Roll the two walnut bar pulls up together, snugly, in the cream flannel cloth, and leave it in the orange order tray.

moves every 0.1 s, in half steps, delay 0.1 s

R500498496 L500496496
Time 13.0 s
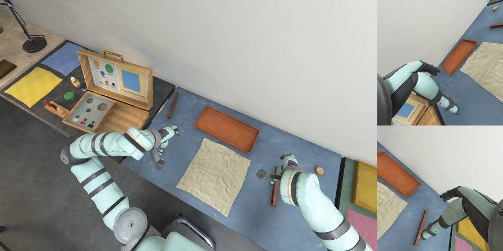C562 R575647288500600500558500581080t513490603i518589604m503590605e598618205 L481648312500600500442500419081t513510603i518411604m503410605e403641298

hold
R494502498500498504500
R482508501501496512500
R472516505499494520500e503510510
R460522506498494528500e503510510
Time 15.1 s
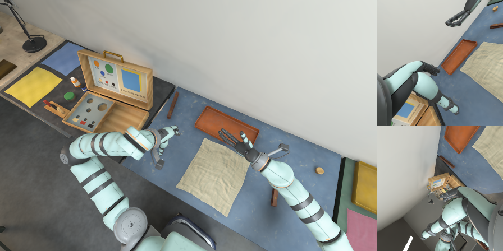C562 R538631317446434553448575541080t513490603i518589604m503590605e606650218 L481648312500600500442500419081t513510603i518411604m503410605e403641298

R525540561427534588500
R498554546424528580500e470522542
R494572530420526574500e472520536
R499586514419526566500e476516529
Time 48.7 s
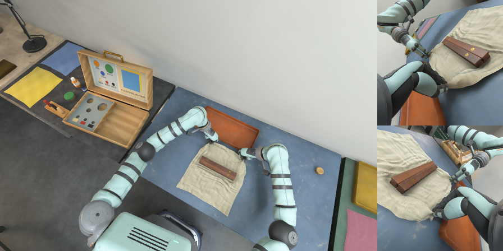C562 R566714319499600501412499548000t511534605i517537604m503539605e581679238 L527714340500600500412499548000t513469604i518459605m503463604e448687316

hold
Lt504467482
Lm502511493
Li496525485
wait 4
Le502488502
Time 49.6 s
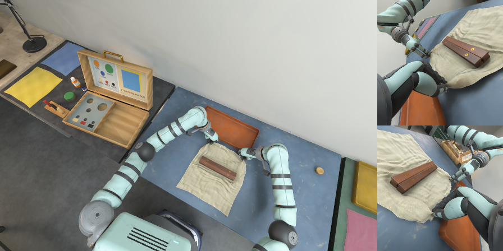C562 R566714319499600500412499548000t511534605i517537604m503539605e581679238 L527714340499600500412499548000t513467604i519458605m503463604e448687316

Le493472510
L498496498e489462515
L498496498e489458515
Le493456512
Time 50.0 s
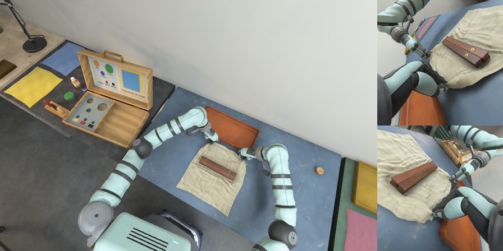C562 R566714319499600500412499548000t511534605i517537604m503539605e581679238 L527714340499600500412499548000t513467604i519458605m503463604e446682318

Le496456508
Le500456506
Le502462502
hold
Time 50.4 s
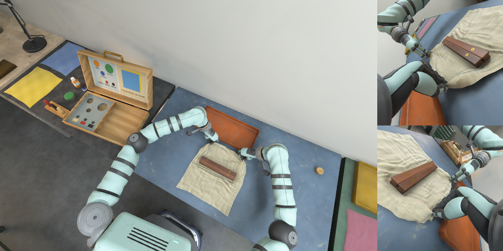C562 R566714319499600500412499548000t511534605i517537604m503539605e581679238 L527714340499600500412499548000t513467604i519458605m503463604e443672320

hold
hold
R498496496 L498496496
R496490492 L496492492
R491482486 L491484486
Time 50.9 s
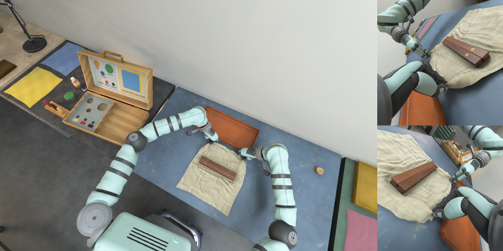C562 R566714319499600500412499548000t511534605i517537604m503539605e582679237 L527714340499600500412499548000t513467604i519458605m503463604e442669321

R487472479 L487472479
R482462471 L482464471
R480458463 L478462463
R478462459 L476464459
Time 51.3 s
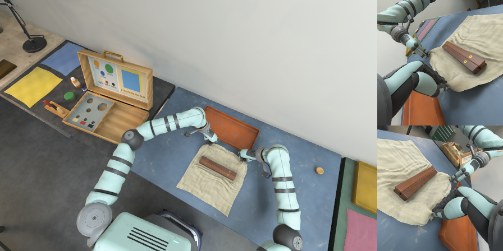C562 R563708314500600501412499548000t511534605i517537604m503539605e586677232 L524708335500600501412499548000t513467604i519458605m503463604e436666323

R473474453 L476474455e468482506
R471484449498500500500 L473486451e464486504
R471496449 L471498449
R471506451 L471506451
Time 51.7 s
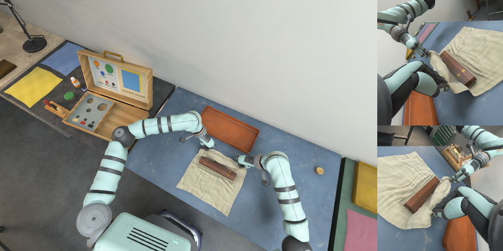C562 R558704305500600501413500548000t511534605i517537604m503539605e590675226 L520704326500600501412499548000t513467604i519458605m503463604e429663324

R476514457 L476516457
R480520465 L480520465
R487526475 L485522475
R491526482 L489524481
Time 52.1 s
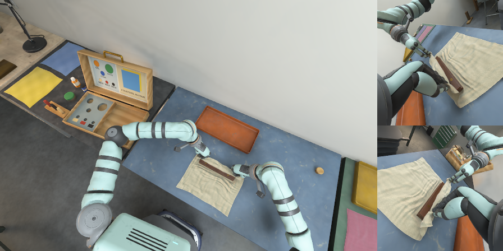C562 R553707296500600500413500548000t511534605i517537604m503540605e593677218 L514707317500600501412499548000t513467604i519458605m503463604e423663324

R491524484 L491524484
R491520486 L491522486
R493514490 L493514490
R496508492 L496508494
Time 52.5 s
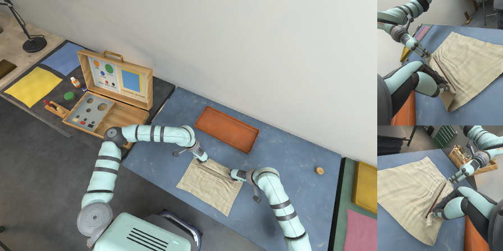C562 R551713293500600500413500548000t511534605i517537604m503540605e593681215 L513713314500600500412499548000t513467604i519458605m503463604e421666324

hold
R498500498
L498498498
hold
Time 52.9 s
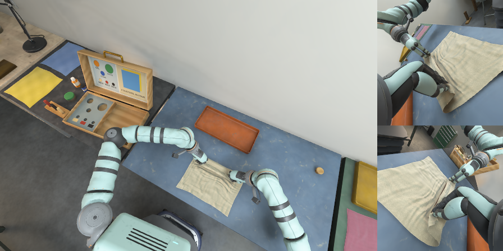C562 R551714292500600500412500548000t511534605i517537604m503540605e593682214 L512714313500600500412499548000t513467604i519458605m503463604e420667324

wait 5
Rt506533482i497483490m502490494 L498498498t504471485i496522488m501508495
R498498498t504515493i499497498m501502498 Lt501487494i498507496m500495499
Rt502493499i501516502m500514501 Lt500507500i500488501m500479503
Rt502484500i500521502m500517501 L498498498t499514501i500483501m500479501
Rt503481500i500521501m501515499 Lt500518502i500480500m500481500
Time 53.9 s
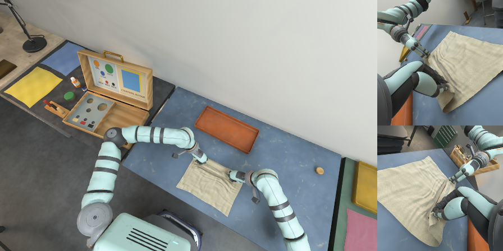C562 R551714292500600500412500548000t510534604i517540604m503544605e593682214 L512715313499600500412499548000t513466603i518456606m503457605e420667324

Rt502486500i500514499m501511499 Lt500512501i500488499m500491499
R498498496t500495500i500506500m501505500 Lt500505500i500496499
R498498494i500501500 L496496494
R491496486t500501500 L491496484i500501500
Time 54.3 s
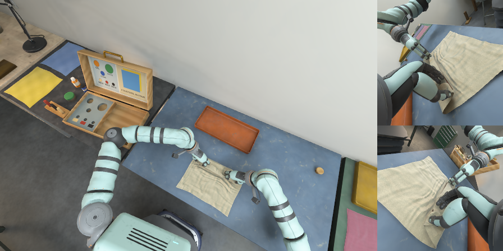C562 R551715292500600500412500548031t513517604i518561605m504560605e593682214 L512715313499600500412499548031t513482604i518439605m503439605e420667324

R485496475t500501500 L485494473m500501500
R478494455 L472490457t500499500
R473492437 L461488444
R470492424 L454490434e466482498
